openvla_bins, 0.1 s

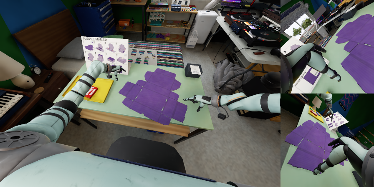R 318 71 582, -22 51 83, -71 -67 23, 61, tips 13 -11 103, 13 89 104, 5 37 62. L -152 -145 737, 23 48 85, -59 76 -27, 61, tips 13 11 103, 13 -89 104, 5 -36 63. Base. Head 10 52. Camera 641, -1 -57 -82

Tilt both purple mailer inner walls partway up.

128 128 129 128 128 128 192 128 128 128 128 128 128 128 128 128 128 128 129 128 128 128 193 128 128 128 128 128 128 128 128 128 128 128 128 128 128
